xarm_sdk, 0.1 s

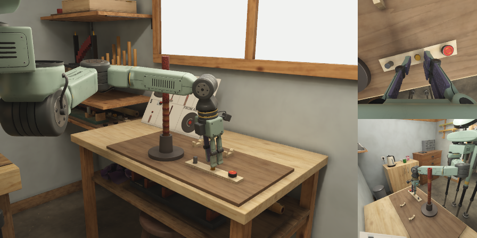R 746 49 803, 15 0 -99, 1 -100 0, 30. Base. Camera 165 -726 1190, 49 84 -25, 87 -50 0
arm.set_servo_cartesian([746.3, 49.1, 803.4, -179.9, -8.9, 0.3])
arm.set_gripper_position(215)
base.move(0.0, 0.0, 0.0)

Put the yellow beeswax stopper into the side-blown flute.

arm.set_servo_cartesian([746.3, 49.1, 790.4, -180.0, -8.9, 0.3])
arm.set_gripper_position(211)
